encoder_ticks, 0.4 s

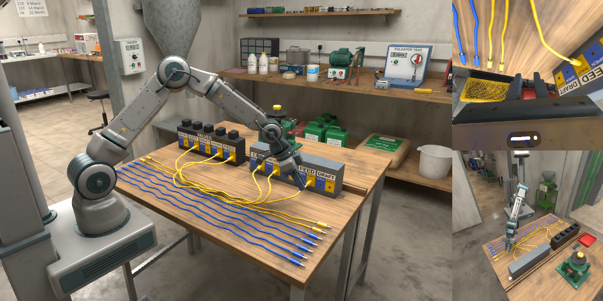R joints 5 44 -33 92 22 22 11, 625 -338 107, 30 -39 -87, 80 59 1, 22. Torso joints 492. Base. Camera -186 -860 664, 61 68 -41, 73 -68 -4
2100,2553,1677,3099,2300,2303,2175,22,492,0,0,2048

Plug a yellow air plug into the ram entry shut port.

2105,2661,1581,3009,2334,2376,2339,22,492,0,0,2048
